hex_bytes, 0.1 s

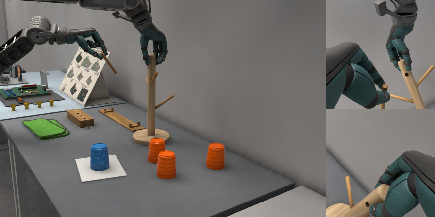R -37 165 1207, 0 100 1, 64 -1 77, 23, tips 15 27 124, 21 66 126, 4 64 125, -12 59 122. L -210 143 1204, 66 75 4, -69 62 -37, 0, tips 15 -35 124, 16 -55 126, 7 -44 64, -10 -42 57. Base. Camera 1262, 1 27 96, 100 -2 0

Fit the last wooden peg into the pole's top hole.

80780380A7FD80171DECA8008008008008008008008008008008008008C579B81B81480A8CAFFF800800800800800800800800800800800800800800800
